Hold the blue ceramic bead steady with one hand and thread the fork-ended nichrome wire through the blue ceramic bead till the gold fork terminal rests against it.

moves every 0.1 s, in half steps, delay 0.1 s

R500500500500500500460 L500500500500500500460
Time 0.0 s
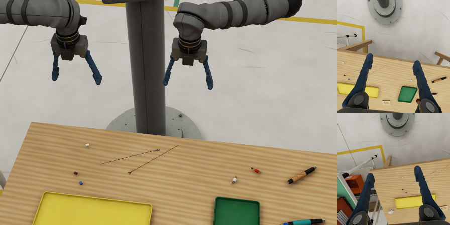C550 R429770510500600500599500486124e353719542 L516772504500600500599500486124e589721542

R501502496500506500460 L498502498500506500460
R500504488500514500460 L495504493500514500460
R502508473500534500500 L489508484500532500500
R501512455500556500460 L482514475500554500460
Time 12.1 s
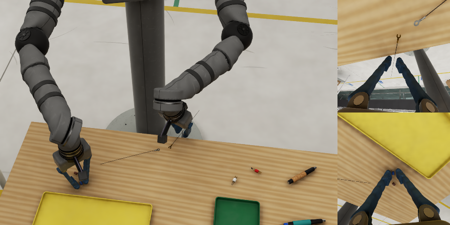C550 R432814442500600500419500441014e399740518 L513815492520594528419500558014e555751536

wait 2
R500506498500500500494 L500500500500500500486
hold
R500506498500500500494
hold
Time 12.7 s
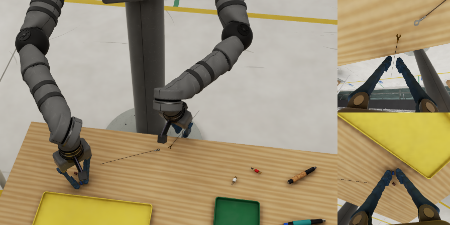C550 R432813442500600500419500441014e399740518 L513816492520594528419500558014e555751536

hold
hold
hold
hold
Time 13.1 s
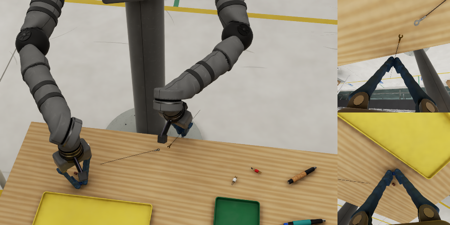C550 R432814442500600500419500441007e399740518 L513816492520594528419500558000e555751537

hold
R500500500 L500494498
R500498500 L500488498
R500494500 L500482498
R500490500 L500480500
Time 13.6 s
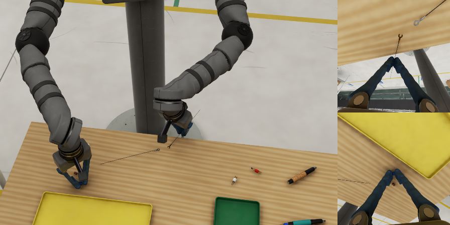C550 R432814442500600500419500441007e399740518 L513815492520594528419500558000e555750536

R500490500
L500492502
hold
hold
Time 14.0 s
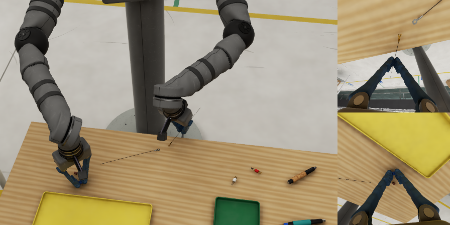C550 R432812442500600500419500441007e399739518 L513812492520594528419500558000e556748536

hold
hold
hold
R507496503 L503494495500496502500
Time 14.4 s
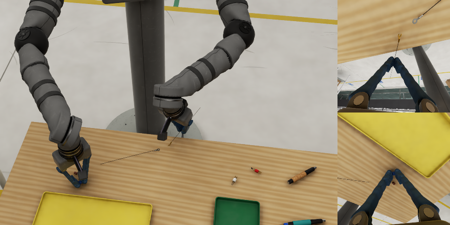C550 R432812442500600500419500441007e399739518 L513812492520594528419500558000e556748536

R517492507 L509488492501490504500
R535486515 L518478485504476510500
R552484522500498500500 L525474482507464517500
R574484529502494500500 L532476474510448525500
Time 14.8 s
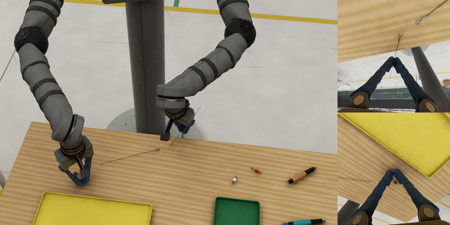C550 R435811443500600500419500441007e398739518 L514811491517594529416498554000e558747536

R589484534502492502500 L536480470511436531500
R599488539504488501500 L539488467510428535500
R602490540505484503500 L537492466506426538500
R602494542505478503500 L537496466502426538500
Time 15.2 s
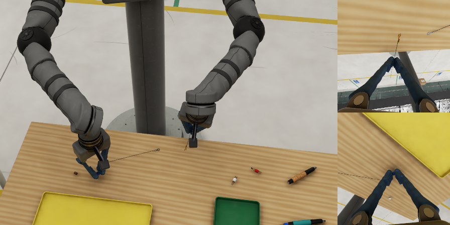C550 R448809448499600501421500438007e402739517 L520807487490593536404481522000e565746537

R604494540505474503500 L535496464500426538500
R602496542505472505500 L534498462496426539500
R602496540507470505500 L534500462492424540500
R600496541507468505500 L536502460488424538500
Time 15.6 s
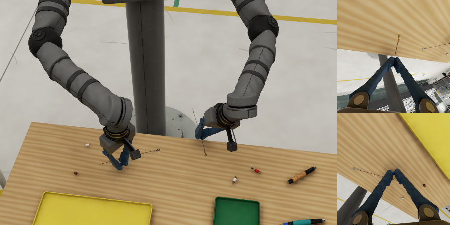C550 R465808455497600503431500428007e411738515 L526806481456586525410460481000e578751544

R602496540507468505500 L538502459486424537500
R602498540505466507500 L538502459481424535500
R602500542505464507500 L538502457479424534500
R600498541503462508500 L538504457477424530500
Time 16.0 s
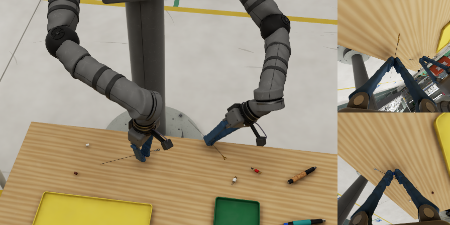C550 R482807463492600505445500416007e425735514 L532807474435575495436441451000e592761559

R597498539503464508500 L538506457474424528500
R589500534503466508500 L530508461474430525500
R578500532503470508500 L521508464473438523500
R558500523501476506500 L507508470478452516500
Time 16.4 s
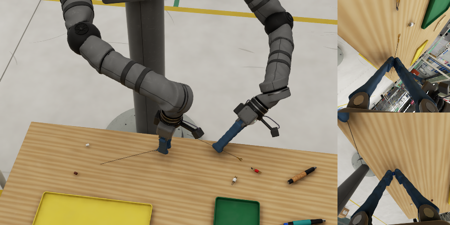C550 R498807469487599505464500407007e441733516 L538808467434561456472426439000e598772577

R539500516501484504500 L495508481484466511500
R521500507 L488506490
R509500503 L488504498
hold
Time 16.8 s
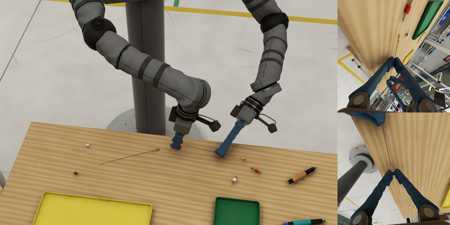C550 R507807473483598505475500403007e451732519 L539809463442551436491419443000e597779586

hold
hold
hold
L498500500
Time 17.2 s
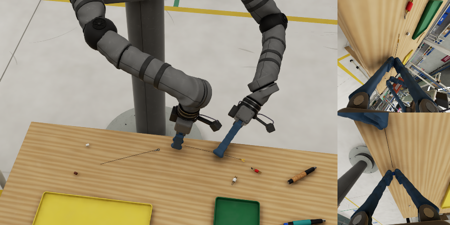C550 R507807473483598504475500403007e451732519 L538809463443551436491418443000e596779586

hold
hold
hold
hold
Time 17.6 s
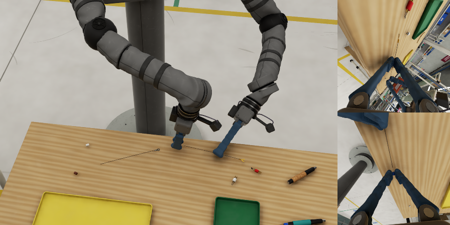C550 R507807473483598504475500403007e451732519 L538809463443551436491418443000e596779586

L496498503
L492498503
L491498506
L490500504
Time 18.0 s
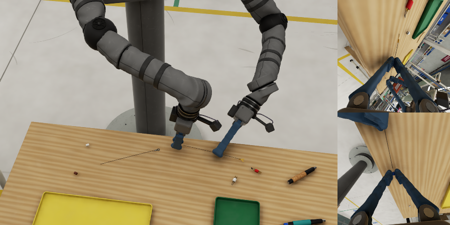C550 R507807473483598504475500403007e451732519 L537809463443551436491418443000e596780586

L490500504
L490500502
hold
L496500501
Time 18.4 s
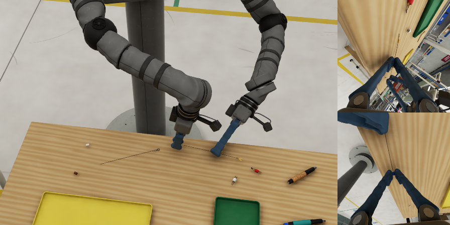C550 R507807473483598504475500403007e451732519 L536809464443551436491418443000e596780586

hold
hold
hold
hold
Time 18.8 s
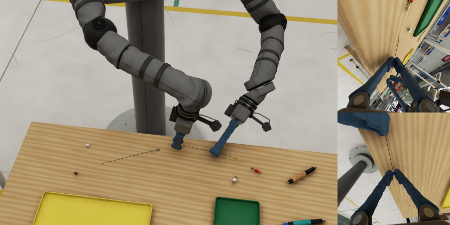C550 R507807473483598504475500403007e451732519 L535809464443551436491418443000e596780586

hold
hold
hold
L498500500
L494500501
